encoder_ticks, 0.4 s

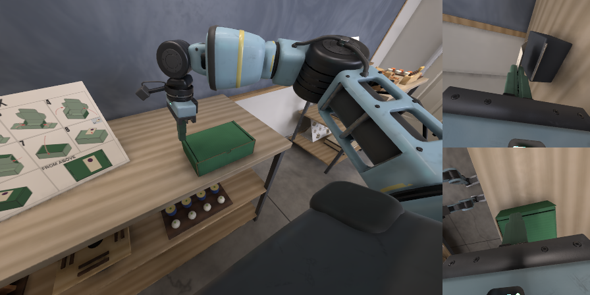R joints 135 27 -101 83 111 -84 -35, 559 -115 147, 0 14 -99, 100 -1 -1, 0. L joints 65 57 -4 58 85 -33 -128, 668 697 139, 98 9 -20, -20 -1 -98, 0. Torso joints 405. Base. Camera 186 -41 431, 64 -37 -68, -50 -87 0
3588,2357,904,2997,3315,1095,1648,0,2785,2691,2006,2705,3010,1675,588,0,405,0,0,2048

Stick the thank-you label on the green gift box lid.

3589,2359,904,3002,3314,1096,1651,0,2709,2752,2034,2792,3018,1672,663,0,405,0,0,2048
